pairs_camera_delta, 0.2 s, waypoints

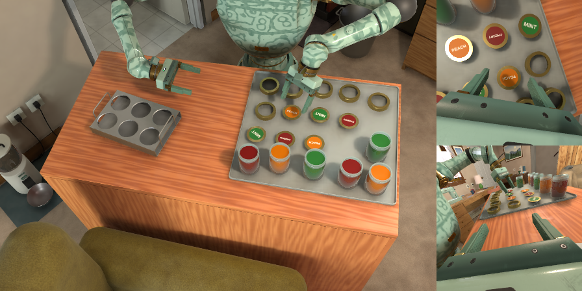R -93 -234 1608, 96 26 -10, -28 81 -51, 94. L 261 -148 1529, -23 75 62, -69 -57 44, 83. Base. Camera 1297, -9 -54 -84

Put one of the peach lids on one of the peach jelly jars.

L: position x=+0 y=+1 z=+3 | base forward=+0 left=+0 turn_left=+0.0
